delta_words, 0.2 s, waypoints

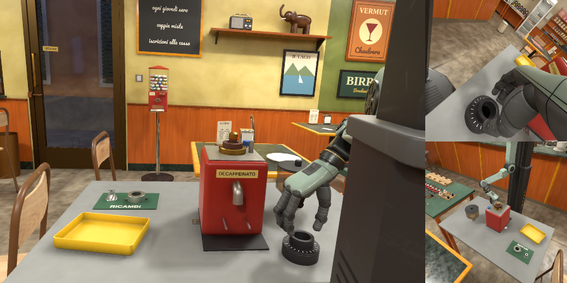R 240 339 642, 0 100 0, -97 0 -23, 58, tips 19 17 149, 31 95 150, 8 95 150, -13 48 79. Camera 418, 1 21 98, 100 -5 0

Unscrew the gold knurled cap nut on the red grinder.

R left 1 up 48 away 9 cw 11 close 17t500510500i500490500m500490500r500500500
